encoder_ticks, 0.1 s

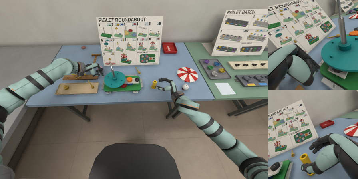R joints 14 41 -27 120 5 -36 127, 510 -139 61, 46 82 -35, 88 -47 5, 39, tips 13 13 105, 20 65 106, 5 65 106. L joints 49 63 -42 91 108 -44 12, 577 214 58, -6 -45 -89, -89 43 -16, 0, tips 18 -37 68, 15 -40 105, 5 -37 62. Torso joints 192. Base. Head 1 46. Camera 169 2 518, 54 1 -84, 2 -100 0
2204,2515,1745,3413,2110,1641,3488,39,13,13,105,20,65,106,5,65,106,2602,2766,1565,3080,3275,1542,2180,0,18,-37,68,15,-40,105,5,-37,62,192,0,0,2048,2059,2572

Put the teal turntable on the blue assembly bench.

2280,2576,1685,3412,2170,1640,3457,42,13,11,105,20,66,106,5,66,105,2599,2754,1562,3072,3268,1546,2171,0,18,-38,68,15,-40,105,5,-37,62,192,0,0,2048,2059,2571
